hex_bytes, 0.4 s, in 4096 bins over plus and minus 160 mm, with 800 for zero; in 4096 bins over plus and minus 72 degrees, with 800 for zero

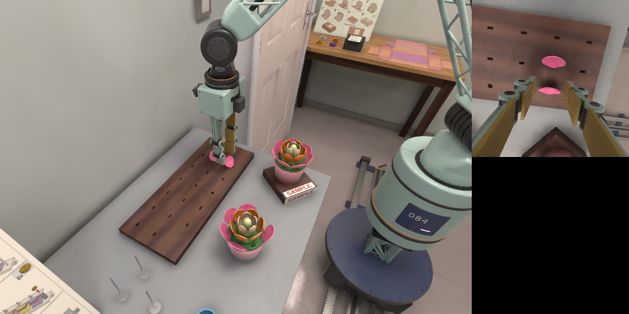R -20 560 623, 3 100 -2, 47 0 88, 52. Camera 636, 2 68 73, 100 -3 0

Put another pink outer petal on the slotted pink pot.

8018028AA800800800B43
